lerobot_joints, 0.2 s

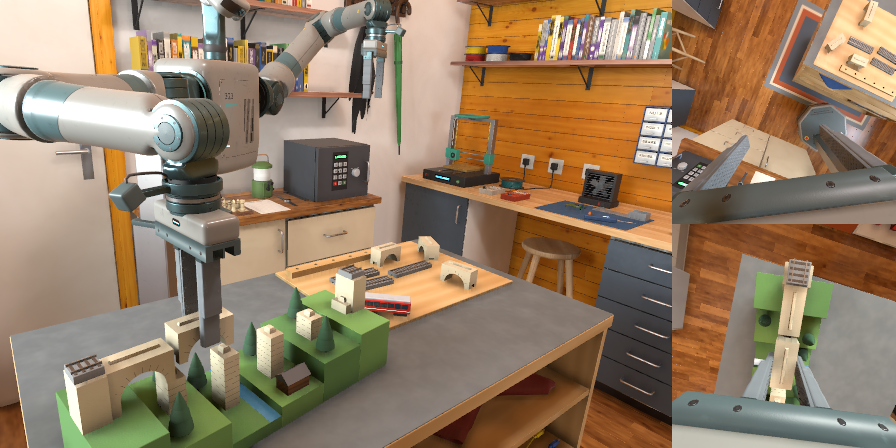R joints 94 83 -97 81 -88 88 -67, 488 -697 152, 0 0 -100, -91 42 0, 36. L joints -5 123 30 119 -50 92 -140, 388 401 435, 0 0 -100, 0 -100 0, 128. Torso joints 781. Base. Camera 835 -1153 470, -32 90 -29, 94 35 4
{"right_j1.pos": 94.3, "right_j2.pos": 82.6, "right_j3.pos": -97.0, "right_j4.pos": 80.5, "right_j5.pos": -88.4, "right_j6.pos": 87.6, "right_j7.pos": -67.2, "right_grip.pos": 28, "left_j1.pos": -5.2, "left_j2.pos": 123.3, "left_j3.pos": 30.0, "left_j4.pos": 118.7, "left_j5.pos": -50.1, "left_j6.pos": 92.2, "left_j7.pos": -140.0, "left_grip.pos": 100, "t1.pos": 780.9, "forward.pos": 0.0, "left.pos": 0.0, "turn_left.pos": 0.0}

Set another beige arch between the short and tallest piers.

{"right_j1.pos": 94.0, "right_j2.pos": 83.0, "right_j3.pos": -97.1, "right_j4.pos": 80.6, "right_j5.pos": -88.3, "right_j6.pos": 86.7, "right_j7.pos": -68.1, "right_grip.pos": 0, "left_j1.pos": -5.2, "left_j2.pos": 123.3, "left_j3.pos": 30.0, "left_j4.pos": 118.7, "left_j5.pos": -50.1, "left_j6.pos": 92.2, "left_j7.pos": -140.0, "left_grip.pos": 100, "t1.pos": 780.9, "forward.pos": -0.1, "left.pos": 0.0, "turn_left.pos": 0.0}
